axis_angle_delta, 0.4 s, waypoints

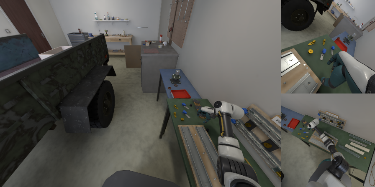R 594 -355 89, -1 1 -100, 88 47 -1, 31, tips 15 15 124, 16 78 125, 6 44 74, -10 40 66, -21 39 60. Base. Camera 76 13 698, 75 16 -64, 20 -98 0

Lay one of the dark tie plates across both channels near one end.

position: 3.2 0.5 0.0; rotation: -0.06 -0.07 -1.00 10.5; gripper: 3.7; thumb: 0.0 -0.4 0.0; index: 0.0 0.5 0.0; middle: 0.0 0.0 0.0; ring: 0.0 0.0 0.0; little: 0.0 0.0 0.0
base: 0.0 0.0 0.0
